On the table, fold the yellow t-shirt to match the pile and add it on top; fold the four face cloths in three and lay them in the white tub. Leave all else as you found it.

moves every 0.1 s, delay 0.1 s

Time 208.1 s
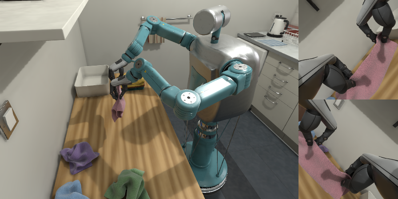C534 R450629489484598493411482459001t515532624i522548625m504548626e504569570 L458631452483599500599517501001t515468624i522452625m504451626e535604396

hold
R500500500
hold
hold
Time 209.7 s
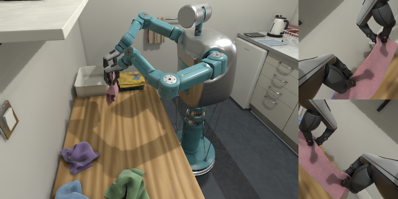C534 R434628527484598493411482459001t515532624i522548625m504548626e490569605 L443630490483599500599517501001t515468624i522452625m504451626e521604431

B511433500
B512432501
B512432501
B512432500
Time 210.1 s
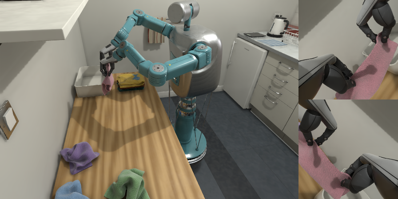C534 R423628555484598493411482459001t515532624i522548625m504548626e478569633 L431630519483599500599517501001t515468624i522452625m504451626e510604459

B511434500
B511436500
B510440500
B510444500
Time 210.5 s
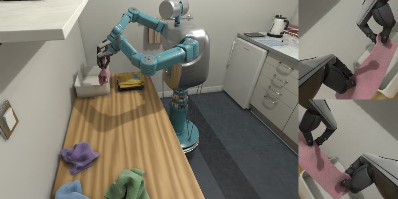C534 R411629583484598493411482459001t515532624i522548625m504548626e467569661 L420630546483599500599517501001t515468624i522452625m504451626e498604487

B509449501
B508454501
B507460500
B505467500
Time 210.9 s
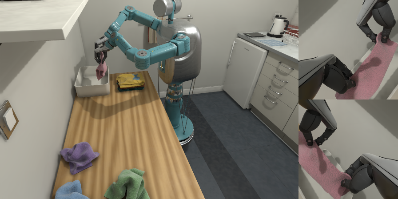C534 R403629603484598493411482458001t515532624i522548625m504548626e458569682 L411631567483599500599517501001t515468624i522452625m504451626e490604509

B504475500
B503482500
B502489500
hold
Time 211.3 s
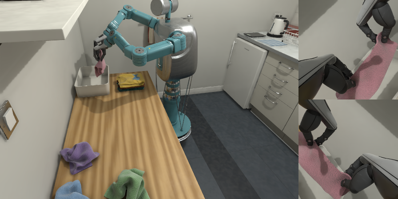C534 R399629613484598493411482458001t515532624i522548625m504548626e453569694 L407631577483599500599517501001t515468624i522452625m504451626e485604520

hold
hold
hold
hold
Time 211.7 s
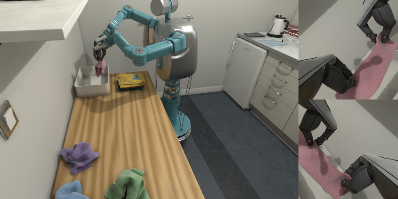C534 R399629613484598493411482458001t515532624i522548625m504548626e453569694 L407630576483599500599517501001t515468624i522452625m504451626e485604521

hold
hold
hold
hold
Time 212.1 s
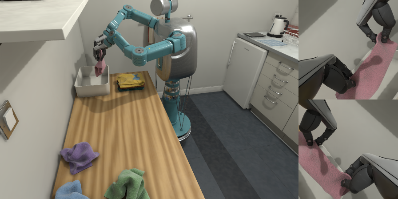C534 R399629613484598493411482458001t515532624i522548625m504548626e453569695 L407631577483599500599517501001t515468624i522452625m504451626e485604521

hold
hold
hold
hold
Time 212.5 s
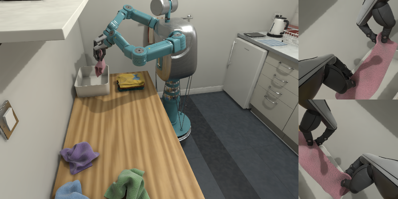C534 R399629613484598493411482458001t515532624i522548625m504548626e453569695 L407631577483599500599517501001t515468624i522452625m504451626e485604521

hold
hold
hold
hold
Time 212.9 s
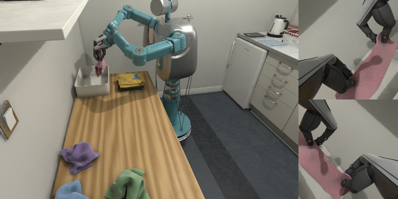C534 R399629613484598493411482458001t515532624i522548625m504548626e453569695 L407631577483599500599517501001t515468624i522452625m504451626e485604521

hold
R500504500 L500503500
R501509499 L500507499
R501514499500500499500 L500512499500500499500
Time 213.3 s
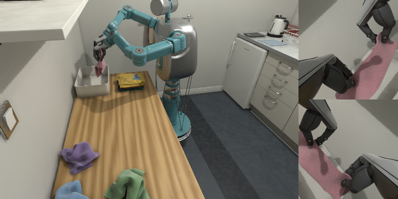C534 R399630613484598493411482459001t515532624i522548625m504548626e453569695 L407631577483599500599517501001t515468624i522452625m504451626e485604521

R501516499 L501514499
R501517500500500499500 L501515499
R502518500 L501515499
R502517499 L501516499500500499500
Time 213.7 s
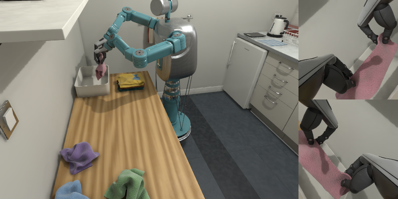C534 R399637613485599493410484459001t515532624i522548625m504548626e451573694 L408637576484599500599516501001t515468624i522452625m504451626e485607521

R502518499501500499500 L501516499
R502518500e498505496 L501516499500500499500
R502518500500500499500 L501516500
R502517500500500499500 L501516500500500499500
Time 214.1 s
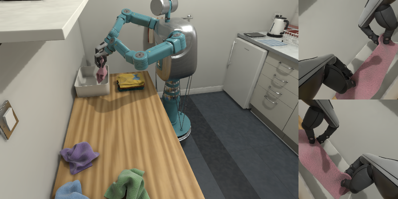C534 R400644613486599494410485458001t515532624i522548625m504548626e450576693 L408644576485599500599515501001t515468624i522452625m504451626e486610521

R502518500500500498500 L501517500
R502517500501500498500 L502516499500500498500
R503517500501500497500 L503517499500500497500
R503517500501500497500 L503517500500500496500
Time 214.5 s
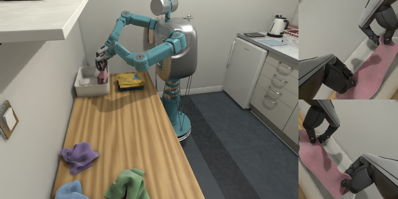C534 R401652613489599495410488458001t515532624i522548625m504548626e449580692 L409651576488599499599512501001t515468624i522452625m504451626e487614521

R504518500502500497500 L503518500500500496500
R503517500502500497500 L503518500500500497500
R502517500502500497500e498505493 L502517500500500497500e499504501
R499517500502500496500e498504492 L500517500500500495500e497502503
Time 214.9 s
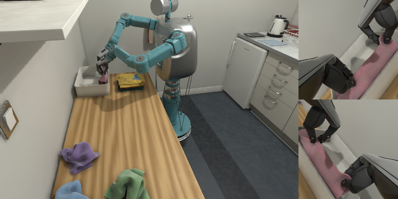C534 R403659613494600497409493458001t515532624i521548625m504548626e448584690 L410659576493600499600507501001t515468624i522452625m504451626e488617522

R496516500502500495500 L497517500501500494500e496502507
R494516501502500494500 L494516501501500494500
R493516501503500494500 L492516502500500494500
R491516501503500494500 L491516502500500494500
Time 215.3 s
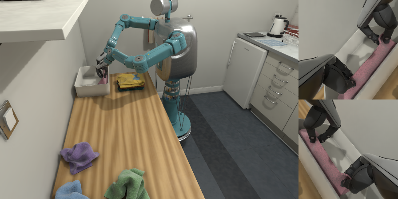C534 R402667613502600500409502458001t515531624i521548625m504547626e447586686 L409666576502600500600498501001t515468624i522452625m504451626e486618525

R489514501502500495500 L490515501500500494500
R489513501502500495500 L489514501500500495500
R488512501502500496500 L488513501500500495500
R488512500502500496500 L487513501500500495500
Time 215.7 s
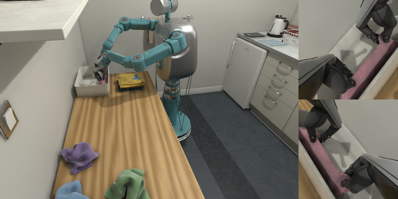C534 R397673614510599504410511458001t515531624i521548625m504547626e447591681 L405673577511599500599489501001t515468624i521453625m504451626e483619532

R487511501502500495500 L486512500500500495500
R487512501502500496500 L487512500500500496500
R487512501502500497500 L487512501500500497500
R486512500502500498500 L486513500500500497500
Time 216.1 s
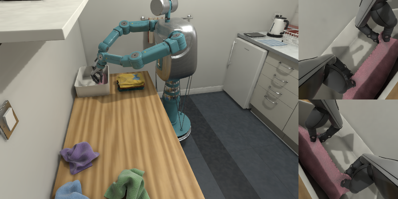C534 R392678614516598507411518459001t515531624i521547625m504547625e447597676 L399679577518598500598482501001t515468624i521453625m504451626e479618542

R487512500501500498500t506541480 L487512500500500498500
R490510500 L490510500500500499500
R493507500501500499500 L493507500499500499500
hold
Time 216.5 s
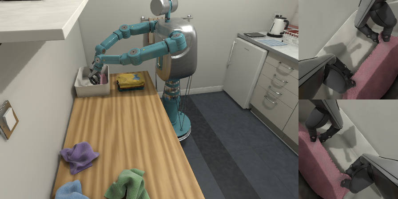C534 R387682614519598508411521459001t515531624i521547625m504547625e448604669 L395683577521598501598479501001t515468624i521453625m504451626e477617554

hold
hold
hold
hold
R499500500t505540481i496474485m501487492 L500500499t505460481i496525485
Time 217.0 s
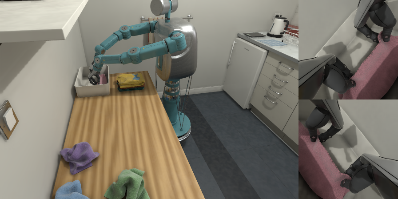C534 R387683614520598509411522459001t515531624i521547625m504547625e448605667 L394684577521598500598479501001t515468624i521453625m504451626e476616558

Rt504530488i498486492m500496495 Lt503471489i498514493m500506495
R500501500500500501500t501506498i500509500m500514501 L499500499500499501500t501495498i500490501m500488499
Rt500488501i500528502m500525502 Lt500513501i500475501m500476500
R499500500499500501500t501483501i500527500m501527500 L499500500500500501500t501517501i500476501m501480500
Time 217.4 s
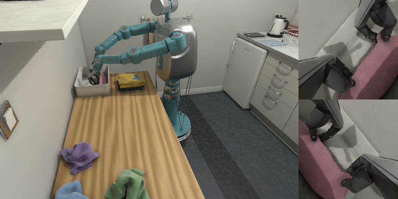C534 R387683614519598509411521459006t515533623i521554625m504555625e448605667 L394684577521598500598479502006t515467623i521446626m504444625e476616558

R498499499499500501500t500483501i500521499m501517499 Lt500517501i500478499m500482500
R499500499499500501500t500493500i500507499m500507499 L500500500500500501500t500507500i500491499m500492499
R500500500499500501500t500499500i500501500m500501500 L500500499500500502500i500498499
R499500500500500501500i500498500 Lt500499500
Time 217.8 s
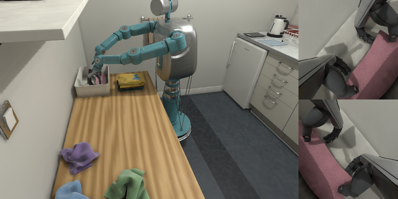C534 R386683614517598508411519459046t515516625i521578625m504577625e448605668 L394683577519598500598481502045t515483625i521422625m504423625e476617557

R499500500500500502500 L499500500501500501500
Ri500499500 Lm500501500
L500500499500500501500
hold
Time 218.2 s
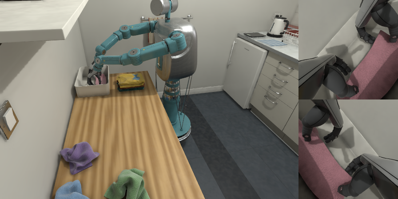C534 R386683614516598508411517459044t515517625i521576625m504576625e448605669 L393683577518598501598482502044t515483625i521423625m504424625e477618555

hold
hold
R495498499498500503500 L495498500500500503500
R491495498497500506500 L491495499500500506500
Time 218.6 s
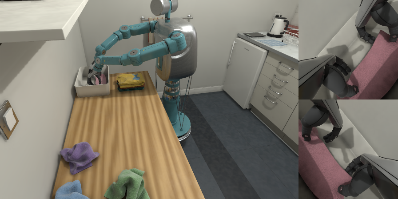C534 R386683614515599507411517459044t515517625i521576625m504576625e448605669 L393683577517599500599483502043t515482625i521423625m504424625e477618554

R490490498496500509500 L490491498500500509500e501498486
R491485498495500510500e497485510 L491486498499500511500e502497479
R493480498495500509500e497481511 L493480498499500510500e503497477
R496476499496500508500 L495476499500500509500e503496478
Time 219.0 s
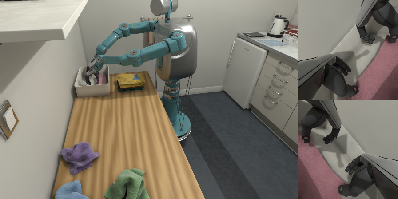C534 R381678613502600501409502458044t515517625i521576625m504576625e447601672 L389679576503600500600497502043t515482625i521423625m504424625e477617549

R498475500497500506500 L498475499501500507500e502493481
R500475500498500504500 L501476500500500505500e502492485
R503477501499500502500 L503477501500500503500
R505478502499500502500 L504478501500500502500
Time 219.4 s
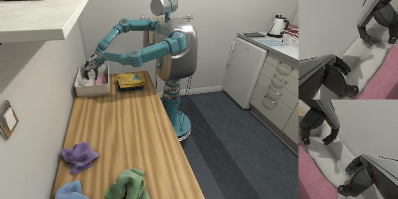C534 R380667612494600497409493458044t515517625i521576625m504576625e446593677 L388668576493600500600507502043t515482625i521423625m504424625e478615541

R507478502499500502500 L506477502500500502500
R509477502499500502500 L509477502500500502500
R511477502499500502500 L512477502500500502500
R513478503499500502500 L513478503500500502500
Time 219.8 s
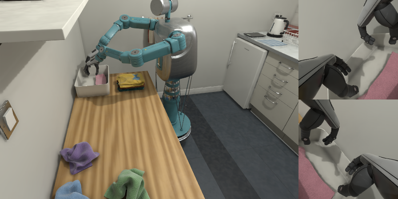C534 R383658613490599496410489458044t515517625i521576625m504576625e447586682 L391658577490599500599510502043t515482625i521423625m504424625e479612535

R516479504e504482514 L515479504500500502500
R517480504499500501500e505482514 L517480504e504491486
R515484503499500501500 L515484503500500501500
R511489503 L511488502
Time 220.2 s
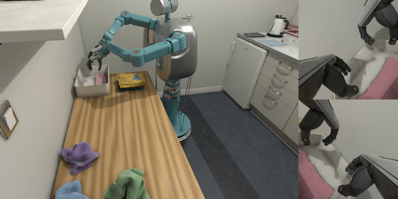C534 R390649615488599494410486459044t515517625i521576625m504576625e449579688 L397649578487599500599513502043t515482625i521423625m504424625e481609529

R506495502500500500500 L506495502
hold
R500500500
hold
hold
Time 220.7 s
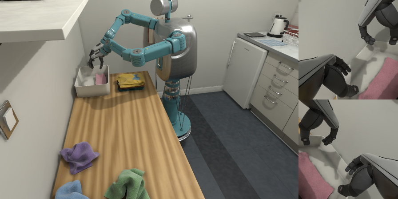C534 R392647615487599494410486459044t515517625i521576625m504576625e449577691 L399647579487599500599513502043t515482625i521423625m504424625e482608527

hold
B500502500
B499507500
B498515500
B496523500
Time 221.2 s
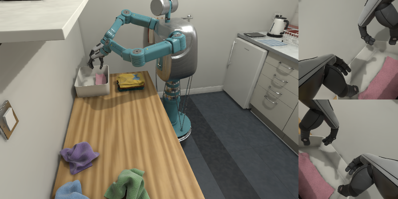C534 R393647614487599494410486459044t515517625i521576625m504576625e450577690 L400647577487599499599513502043t515482625i521423625m504424625e482608526

B495530500
B495536500
B494542500
B493548500
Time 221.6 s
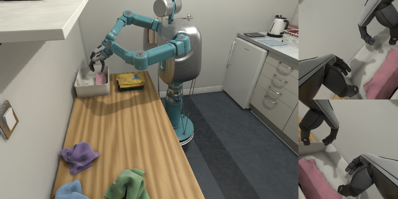C534 R398646600487599494410486459044t515517625i521576625m504576625e455577678 L405647564487599500599513502043t515482625i521423625m504424625e487608514

B492554501
B491558501
B490562500
B490565500
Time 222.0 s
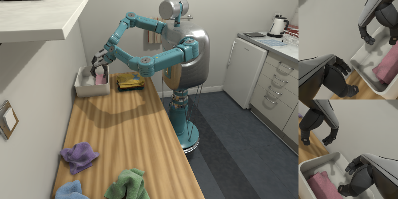C534 R407647576487599494410486459044t515517625i521576625m504576625e463577656 L414647540487599500599513502043t515482625i521423625m504424625e496608492

B490567500
L500500499 B490568500
B490569500
B490568500
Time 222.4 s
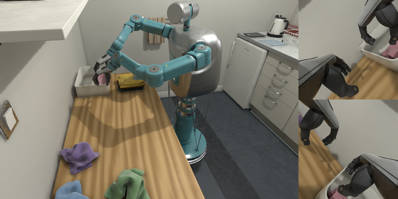C534 R418647548487599494410486459044t515517625i521576625m504576625e474577628 L425647511487599500599513502043t515482625i521423625m504424625e507608464

B490567500
B490565501
B491563501
B491559500
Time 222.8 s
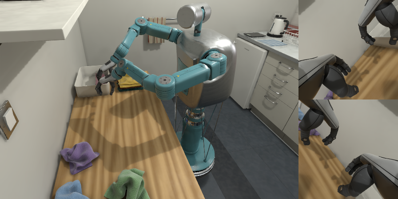C534 R429646520487599494410486458044t515517625i521576625m504576625e485577599 L436647483487599500599513502043t515482625i521423625m504424625e518608435

B492554500
B493549500
B493544500
B494538500
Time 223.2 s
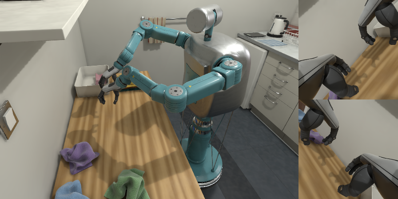C534 R438646497487599494410486458044t515517625i521576625m504576625e494577576 L445647461487599500599513502043t515482625i521423625m504424625e527608412

B495531500
B497523500
B498516500
B499509500
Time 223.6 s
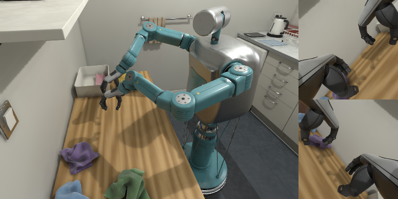C534 R442646485487599494410486458044t515517625i521576625m504576625e499577562 L450647449487599500599513502043t515482625i521423625m504424625e532608398

hold
hold
hold
hold
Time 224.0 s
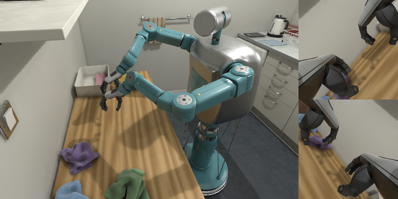C534 R443647485487599494410486458044t515517625i521576625m504576625e500577560 L450647448487599500599513502043t515482625i521423625m504424625e533608396

hold
R503499502497499498500t500495500i500505500m500505500 L507500490500498499500t500501500i500499500m500499500
R506498505494498496500t500493500i500507500m500507500 L515501479500496499500
R509497507491498493500 L523503468501495499500
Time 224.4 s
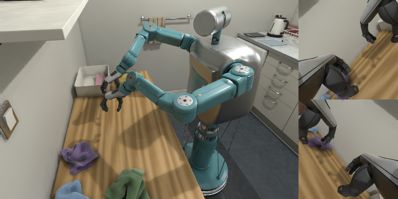C534 R444646485489599491410486458049t515515625i521579625m504579625e500577561 L452647445487599499599513504044t515483625i521423625m504424625e534608395

R511496508489497492500 L528504461501494498500
R511496508488496491500 L529504459500493497500
R512497508488496491500 L528505461500492497500e525497471
R511497507488497491500 L526506463500492497500
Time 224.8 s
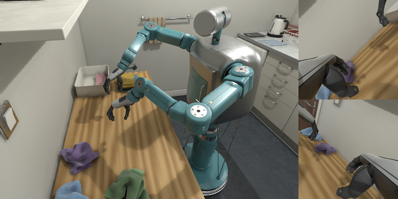C534 R449645487502597475411490456057t515511625i521583625m504583625e502579571 L464649429490599499599510513045t515483625i521423625m504423625e543609382

R511498506488497491500 L525505464501493497500
R511499505488496491500 L523506467501493497500
R511500505488496491500 L521507469500493497500
R510501505488497491500 L520507472500494497500
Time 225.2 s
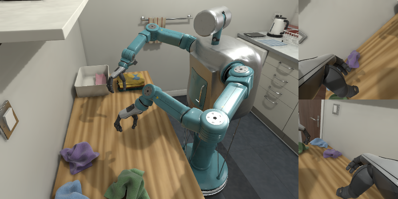C534 R454644489516590459412493452057t515511625i521583625m504583625e505583580 L474651414493600499597507524045t515483625i521423625m504423625e554609371

R510501505488497491500 L519507474500494498500
R511501504488496491500 L518508475500495499500
R511502502488496490500 L516509475501496499500
R510502501488496490500 L516510476501496498500e521496489
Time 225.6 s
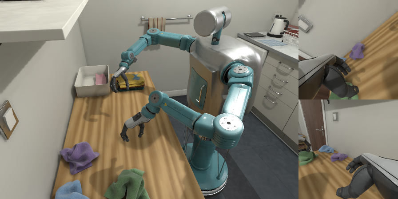C534 R459643491529578445414496449057t515511625i521583625m504583625e508592586 L482654402495600499595505532045t515483625i521423625m504423625e564609365

R510502501488496491500 L516512477500495498500
R511502501488496491500 L515511478500495499500
R510503500489496490500 L514513480500496499500
R510504499489496490500 L513513481501496499500
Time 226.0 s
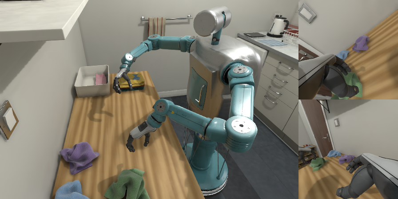C534 R464644491543562434417499445057t515511625i521583625m504583625e510603590 L489659392498600499592503538045t515483625i521423625m504423625e573608361

R511504498488497491500 L512514482501495499500
R511504498488497491500 L510514484500495499500
R509504497489496491500 L509514486500496499500
R507503497491497493500 L507512490500497499500
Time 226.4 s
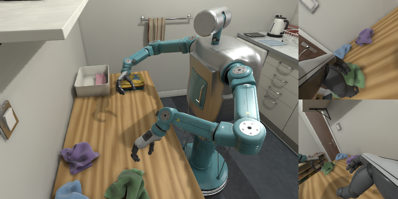C534 R469645489553544428420500441057t515511625i521583625m504583625e512613590 L494665385499600500590501544045t515483625i521423625m504423625e579609359

R505502498493498495500e505517497 L504509493500498499500
R503501499496499497500e504512498 L502504497
hold
hold
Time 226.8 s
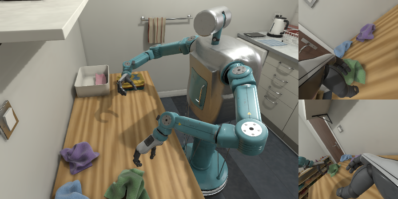C534 R471645489558534426421500439057t515511625i521583625m504583625e514620588 L495668383500600500588500547045t515483625i521423625m504423625e581609358

hold
hold
hold
L499500501
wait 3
L501502500499501503500
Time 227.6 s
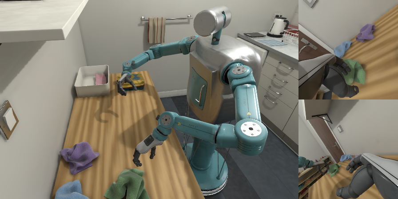C534 R471645489558534426421500438057t515511625i521583625m504583625e514620588 L495668383500600500588500547045t515483625i521423625m504423625e581609358

L501505499497502506500
L502508499496504509500
L502510499496505511500
L502512499495506512500
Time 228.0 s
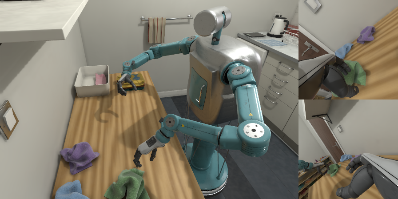C534 R471645489558534426421500438057t515511625i521583625m504583625e514620588 L495671382490599496590511543045t515483625i521423625m504423625e584610358

L502513499495506513500
L502514499495506513500
L502514499495506512500
L501515499495506512500
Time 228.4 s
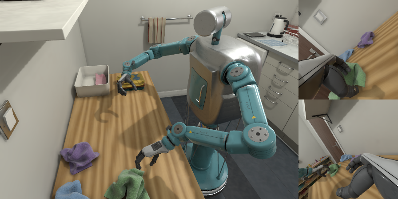C534 R471645489558534426421500438057t515511625i521583625m504583625e514620588 L495676382471595490589530533045t515483625i521423625m504423625e590613358

L500516498496506512500
L498518497496506510500
L495518497497506509500e499510503
L491512498498504506500
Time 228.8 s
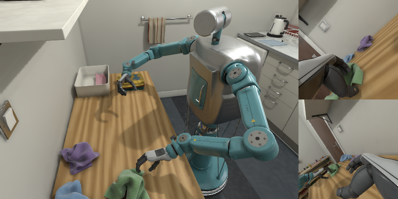C534 R471645489558534426421500438057t515511625i521583625m504583625e514620588 L494683381456589488586546523045t515483625i521423625m504423625e593617358

L488505498499502503500
L487501498
L489500498
Lt500501500
